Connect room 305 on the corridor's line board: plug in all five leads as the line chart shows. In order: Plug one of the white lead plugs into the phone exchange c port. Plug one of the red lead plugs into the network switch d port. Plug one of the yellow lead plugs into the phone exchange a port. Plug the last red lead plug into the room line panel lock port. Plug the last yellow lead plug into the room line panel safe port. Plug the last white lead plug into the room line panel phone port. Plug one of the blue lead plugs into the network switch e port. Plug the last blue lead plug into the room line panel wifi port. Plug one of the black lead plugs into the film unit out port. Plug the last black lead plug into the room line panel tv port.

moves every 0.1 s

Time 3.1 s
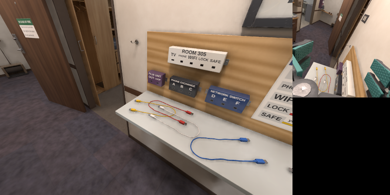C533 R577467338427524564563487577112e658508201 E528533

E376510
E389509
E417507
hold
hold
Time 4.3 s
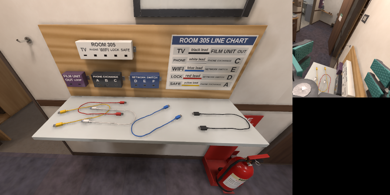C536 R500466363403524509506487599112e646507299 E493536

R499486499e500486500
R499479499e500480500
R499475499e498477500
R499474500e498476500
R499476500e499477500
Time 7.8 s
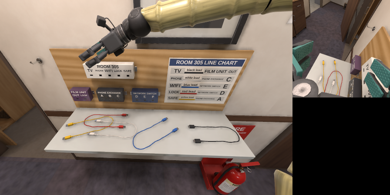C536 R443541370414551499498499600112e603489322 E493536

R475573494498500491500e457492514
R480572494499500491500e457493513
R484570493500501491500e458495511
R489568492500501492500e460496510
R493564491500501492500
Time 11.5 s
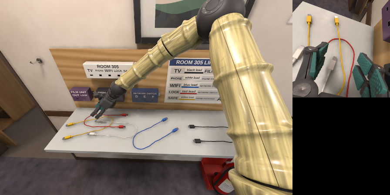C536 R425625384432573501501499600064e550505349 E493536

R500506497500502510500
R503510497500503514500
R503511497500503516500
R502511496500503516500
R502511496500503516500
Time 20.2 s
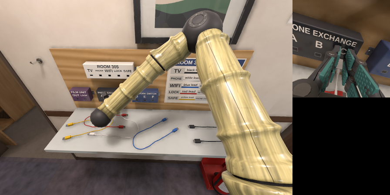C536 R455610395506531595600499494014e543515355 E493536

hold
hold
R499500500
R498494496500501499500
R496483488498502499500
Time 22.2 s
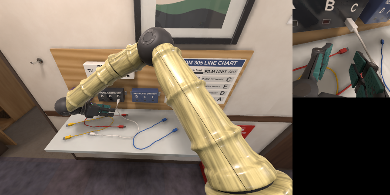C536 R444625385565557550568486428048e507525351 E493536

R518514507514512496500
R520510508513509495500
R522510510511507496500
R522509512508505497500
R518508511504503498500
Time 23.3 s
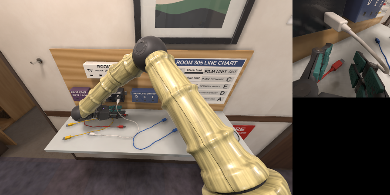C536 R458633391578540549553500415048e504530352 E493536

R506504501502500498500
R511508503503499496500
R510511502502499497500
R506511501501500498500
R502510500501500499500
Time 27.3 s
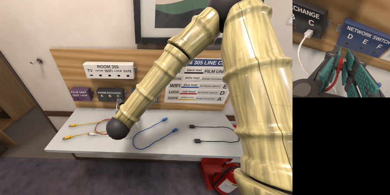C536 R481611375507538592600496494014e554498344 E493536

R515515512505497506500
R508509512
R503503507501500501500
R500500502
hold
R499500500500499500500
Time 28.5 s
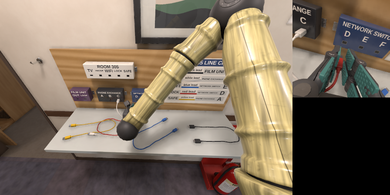C536 R484613381503534594600500496014e559502347 E493536

R502490521500501499500
R501492517500501499500
R500495513500501500500
R500498511
R501500510
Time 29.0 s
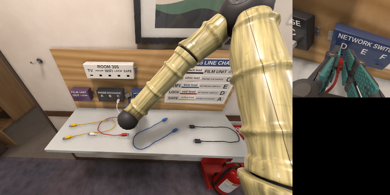C536 R485610390505535594600500494014e563502346 E493536

R500500509
R499500506
hold
hold
R499500506501499500500
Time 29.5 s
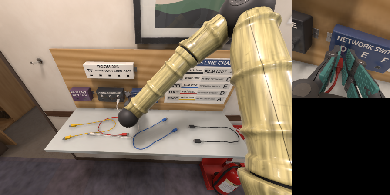C536 R485610392506535594600500494014e564502346 E493536

R499500510502500500500
R499500512
R499500512503500500500e496501501
R499500509e496500500
R499500508
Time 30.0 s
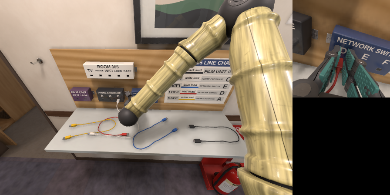C536 R485610394506534594600499494014e563502347 E493536

R499500504501500501500
R499500499
R499500498500499500500
hold
hold
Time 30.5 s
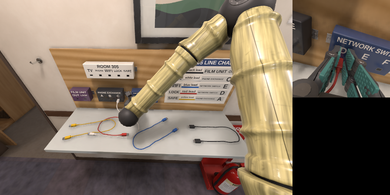C536 R485610393505534594600499495014e564502346 E493536

R499500499500500500513
hold
hold
hold
R500498498
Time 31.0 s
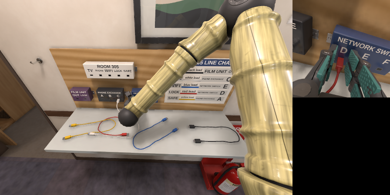C536 R485610393505534594600499495027e563502346 E493536

R497488492500499501500
R491479486499496502500
R479479483497491503500
R468486485495486503500e511490491
R462492488494483503500e511496495
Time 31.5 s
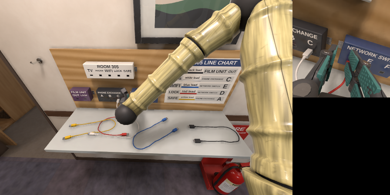C536 R476602387492538592600503507027e567497342 E493536

R460496489493482503500e512500499
R460497489493481503500e510503501
R459499490493481502500
R458501491493481501500
R458502492493481500538
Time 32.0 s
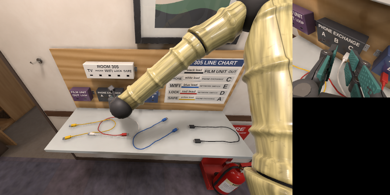C536 R455601381463548579592510538027e570498342 E493536

R458503492494481499500e495504504
R458505492494481498500
R457507492495480497500
R456508493495480496500
R457510493496481496500
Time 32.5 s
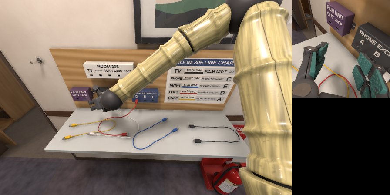C536 R432604377441558557574511566065e563499344 E493536

R457511493497481495500e466496498
R457513494498481494500e460493495
R458513494499481494500e455493492
R459515494499482494500e451494490
R460516495500482494500e447494487
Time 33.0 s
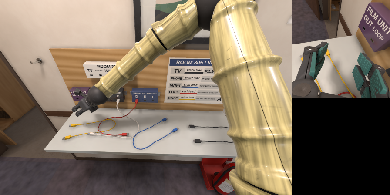C536 R411610374433565535552507585065e540496341 E493536

R460517495501481494500e445497485
R462519496502482494500
R467521496502485495500
R474521497502488496500
R483519498502492498500
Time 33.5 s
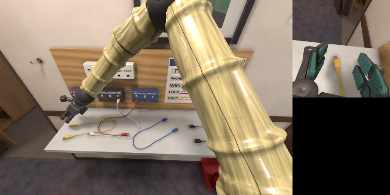C536 R391621372433573514521501598065e514498334 E493536

R492515499501496499500
R497508499500498500500
R499502499
hold
hold
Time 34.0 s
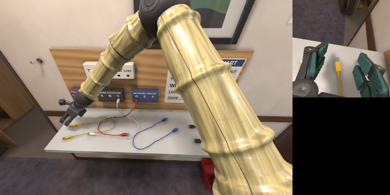C536 R388626371433573512517500599065e511501336 E493536

R501503500501501504480
R501506499502502509500
R503509501502503512500e554558557
R503509502502503513500e553567553
R501508499503503514500e550574547
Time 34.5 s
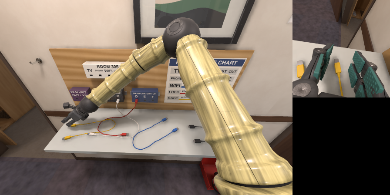C536 R388629371423562516521500598045e530522357 E493536

R501509499503503515500e545580540
R502509501503503515500e540581532
R502510501504503514500e534578524
R501510500503503513500
R501511500502502510500
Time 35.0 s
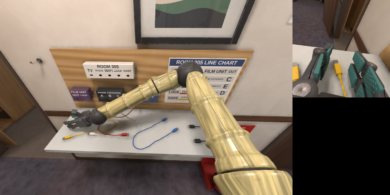C536 R389634371412540524526500596045e549561372 E493536

R501513500502501506500
R499513499
R499512498
R500507499500500501500
hold
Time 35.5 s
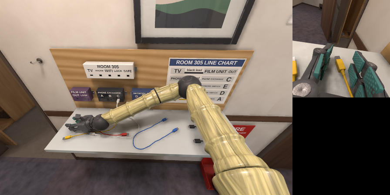C536 R389639371410534526527500596045e552575373 E493536

hold
hold
R500503500
R500501500500500499460
R500501500500500499460
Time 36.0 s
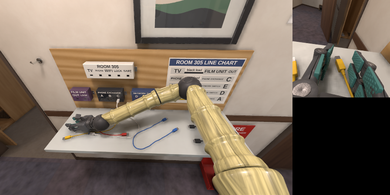C536 R389638371409534526528501596034e553576373 E493536

R500501501501500499460
R500501500501500499477
R500498500
R501486500500502499500
R502473500499504497500
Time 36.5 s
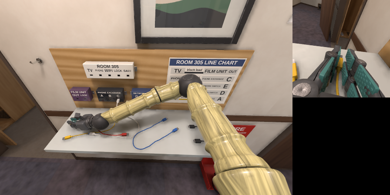C536 R390635371410535528530500596014e552573373 E493536

R506470501498508494500
R511477502496513491500
R514485503496516490500e478435484
R515490503496517490500
R516492503495518491500
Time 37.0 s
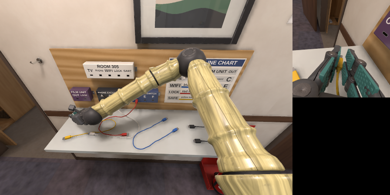C536 R396625373426550545552500585014e545542367 E493536

R517493504495518493500
R518493504496518494500
R518492504496519496500
R518491504497520497500
R520492504499520498500
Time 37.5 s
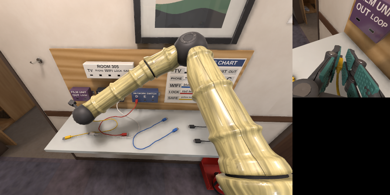C536 R406620375449558563578500563014e539528361 E493536

R521493503500520500500e488487492
R520492502502520501500e487489493
R520492502504520501500
R520493502505520501500
R519493502506519502500
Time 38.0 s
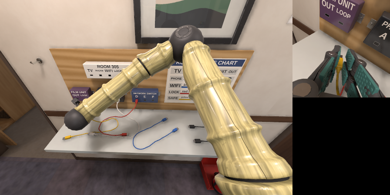C536 R418617376474554580595500531014e533524358 E493536

R518493501508518502500
R517493500510518502500
R516494500510517501500
R514496503509515501500
R512498507508512501500
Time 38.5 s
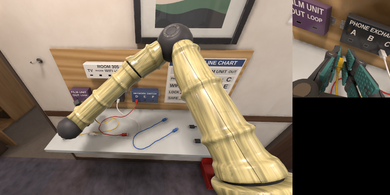C536 R427613378497539592600500503014e524522355 E493536

R508501511506508500500
R504502513504505500500
R502502508
hold
R500499500
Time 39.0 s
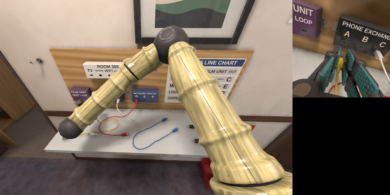C536 R428614382503534594600500497014e521524355 E493536

hold
hold
hold
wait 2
R502496509500501499500
R503491518500503499500e505495499
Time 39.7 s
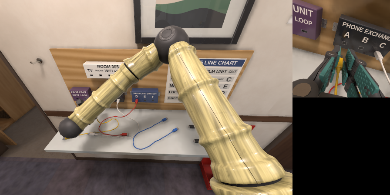C536 R428614382503534594600500497014e521523355 E493536

R503490520500503500500e506495499
R502493516e505497500
R501497513500501500500
R501499511
R500500510
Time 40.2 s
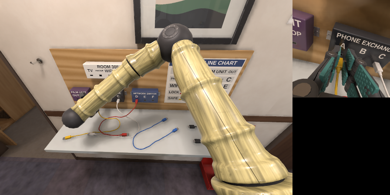C536 R429610392507534594600500492014e524522355 E493536

R500499510
R501500511
R501500512502500500500
R502500512503500500500
R502500512
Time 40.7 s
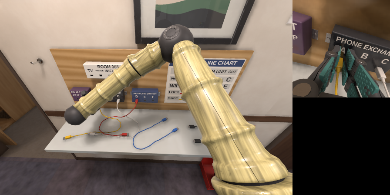C536 R429610396507534594600499493014e525523356 E493536

R502500510
R501500509
R501500505
R501500500501500500500
hold
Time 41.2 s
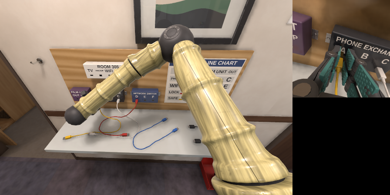C536 R430610395506534594600500493014e525523356 E493536

R502500500500501500500
R501500500500501500500
hold
R501500500500501500513
hold
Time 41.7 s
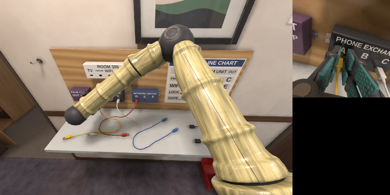C536 R429610395506534594600500493014e525523356 E493536

hold
hold
R499498498
R500489490499501499500
R503480482496503499500
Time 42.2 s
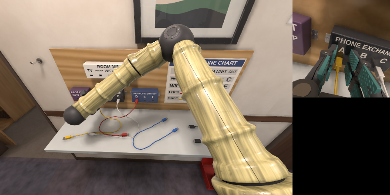C536 R430610394507535594600500492027e525522355 E493536

R507482476492507498500
R511490474488511497500
R513497475485512497500
R514499476484512497500e500491494
R515500476484513498500e497483489
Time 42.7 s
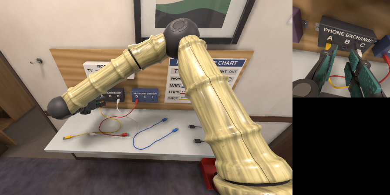C536 R436603380525554581597491476027e527517353 E493536

R514501475485513499500e497481488
R515503476485513500500e500484490
R519506477486515501538e505494497
R521508478490517502500e505498500
R522512480493518502500e500491494
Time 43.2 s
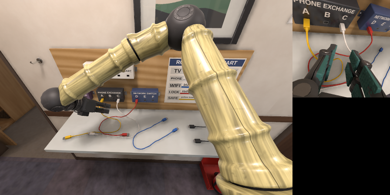C536 R445605368542571557588484455039e528511350 E493536

R521514483496519502500e497492494
R521515485498520501500e497499499
R522516487499521501500e493493493
R521517488500520500500e491491491
R520516487501520500500
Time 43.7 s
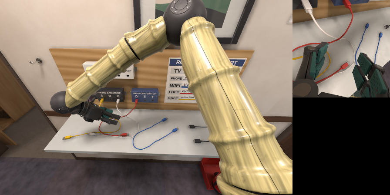C536 R455613360556573538569484429065e525507346 E493536

R520518487501519500500e495498497
R519520490501517500500e491493492
R515519490501515500500e492497495
R509517492500510500500
R506516497500505500500
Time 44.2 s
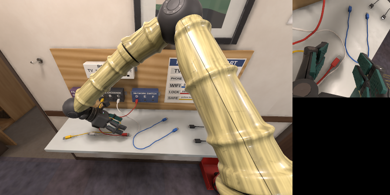C536 R465623354566573520543486411065e522506345 E493536

R503510499500502500500
hold
hold
hold
R500502501501501497470
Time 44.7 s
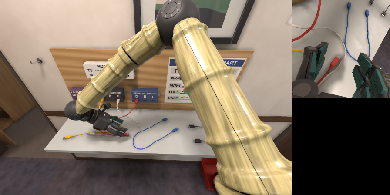C536 R466626354566573519541486410065e521508345 E493536

R500504501503503492500
R500506500505504488500
R499507500505504486500
R500509501505504485500
R501509501505504484500
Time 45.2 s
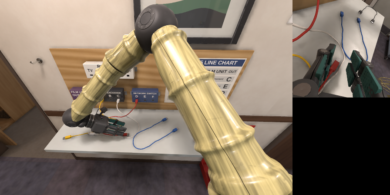C536 R466629354581555519532485406035e505513342 E493536

R500508500505503485500
R500507500504503488500e474518497
R500508501503502491500e485520504
R501510501502501494500e492520507
R501511500501501496500e493516505
